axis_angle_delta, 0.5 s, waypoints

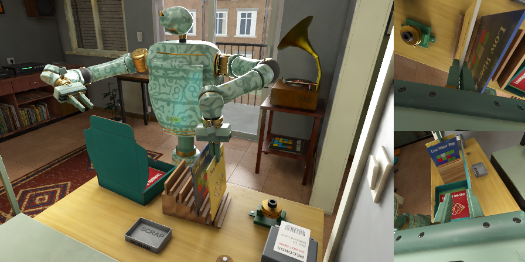R 508 -213 347, 16 85 -50, 98 -18 0, 28. L 512 326 226, 0 12 -99, 1 -99 -12, 4. Base. Camera 1243 522 662, -86 -31 -40, -34 94 1

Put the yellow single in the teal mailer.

right position: 0.0 0.0 0.0; rotation: -0.09 -0.23 -0.97 0.1
left position: -2.3 -6.3 16.1; rotation: 0.85 -0.25 -0.46 20.2; gripper: 0.0
base: 0.0 0.0 0.0
